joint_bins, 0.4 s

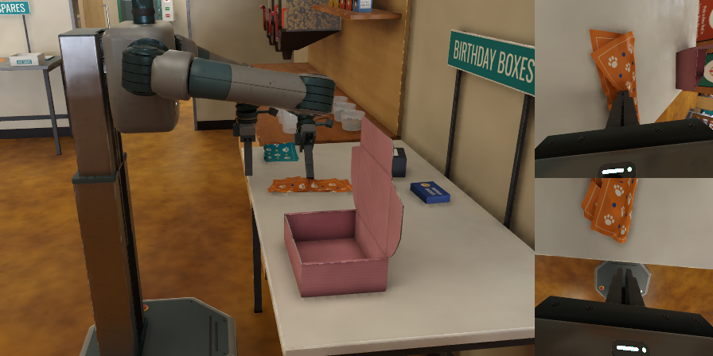R joints 82 9 -105 130 74 -83 126, 342 20 883, 0 0 -100, -5 -100 0, 8. L joints 61 45 -85 100 100 -47 38, 556 84 832, -3 -68 -73, -3 -73 69, 2. Torso joints 744. Base. Camera 254 -1580 1474, 9 93 -36, 100 -10 -1

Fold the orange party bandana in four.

128 128 128 128 129 128 128 18 163 109 109 145 92 98 195 11 127 128 128 128
